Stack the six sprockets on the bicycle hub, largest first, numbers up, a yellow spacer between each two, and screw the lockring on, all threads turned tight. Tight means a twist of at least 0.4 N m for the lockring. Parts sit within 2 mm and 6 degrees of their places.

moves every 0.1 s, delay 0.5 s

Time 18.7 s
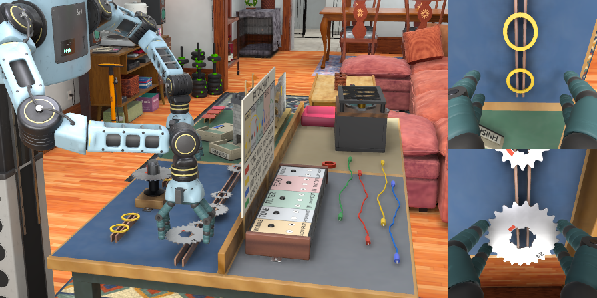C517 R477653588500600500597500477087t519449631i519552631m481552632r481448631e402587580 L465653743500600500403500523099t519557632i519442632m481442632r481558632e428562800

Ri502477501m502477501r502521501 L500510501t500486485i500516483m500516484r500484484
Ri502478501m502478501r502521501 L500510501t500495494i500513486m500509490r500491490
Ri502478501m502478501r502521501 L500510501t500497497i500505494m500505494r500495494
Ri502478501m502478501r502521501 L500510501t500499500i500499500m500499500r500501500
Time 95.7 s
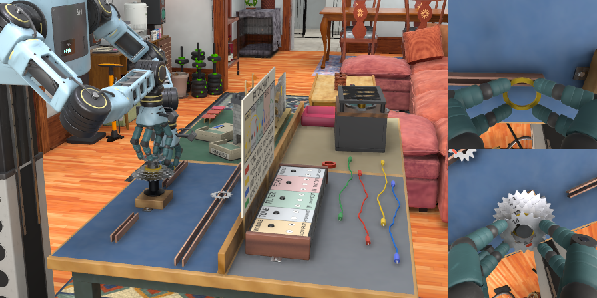C517 R451630670500600500438500421040t519473631i519530632m481529631r481473631e421586600 L457656707500600500477500403024t519520609i519480609m481479609r481520609e437585779

R499512499
R499509499
hold
R499504499
hold
R499504500
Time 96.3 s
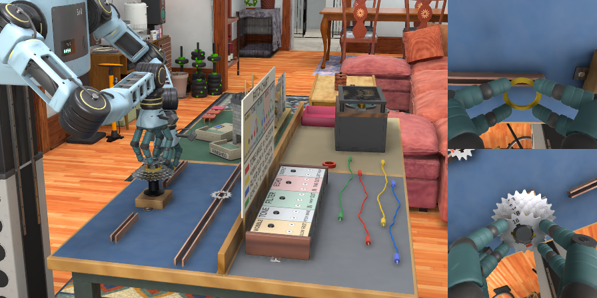C517 R450632670500600500438499421040t519473631i519530632m481529631r481473631e421586600 L457656707500600500477500403024t519520609i519480609m481479609r481520609e437585779

R499504500
R499504500
R499505500
hold
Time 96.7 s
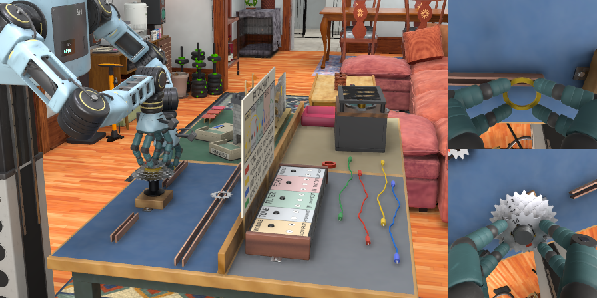C517 R450634670500600500438499421040t519473631i519530632m481529631r481473631e420587600 L457656707500600500477500403024t519520609i519480609m481479609r481520609e437585779

hold
hold
Ri500477493
R499500500t499509498i500484496m500484496r500514496
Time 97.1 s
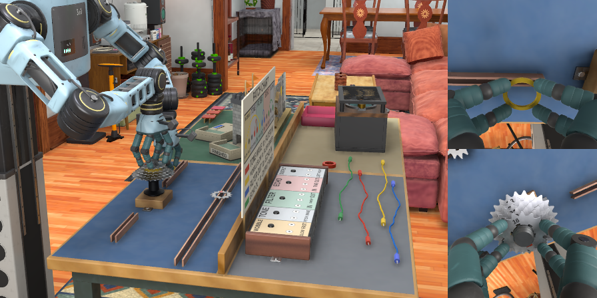C517 R450635670500600500438499421040t519473631i519530632m481530631r481473631e420587600 L457656707500600500477500403024t519520609i519480609m481479609r481520609e437585779

R499499500t499497500i500498499m500498499r500500499
R499497499t499490500i500507500m500508500r500490500
R499486497501496498500t500488500i500509500m500509500r500488500
R498476494502492497500t500491500i500509500m500509500 Lm500505498r500494497
R498475485503486495500r500495500
R497481475503481493500t500499500i500502500m500502500 L499499499500501500500
